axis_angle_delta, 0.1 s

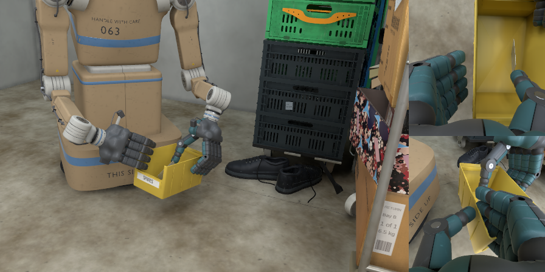R 431 3 234, -7 87 -49, 95 20 22, 0, tips 0 -15 178, 43 8 182, 14 8 182, -14 8 182, -43 8 182. L 503 168 199, 18 -42 -89, -86 -50 6, 88, tips 0 82 180, 43 -32 184, 14 -32 184, -14 -32 184, -43 -32 184. Camera 1664 -363 828, -83 41 -37, 42 91 5

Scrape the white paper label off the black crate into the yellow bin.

right position: 0.0 0.0 0.1; rotation: 0.91 -0.41 -0.02 0.5; thumb: 0.0 1.2 -0.3; index: 0.0 -0.7 -0.3; middle: 0.0 -1.4 -0.8; ring: 0.0 -1.2 -0.7; little: 0.0 -1.1 -0.6
left position: 0.0 0.0 0.0; gripper: 9.6; thumb: 0.0 0.9 -0.5; index: 0.0 0.0 0.0; middle: 0.0 0.0 0.0; ring: 0.0 -0.1 -0.1; little: 0.0 0.0 -0.1
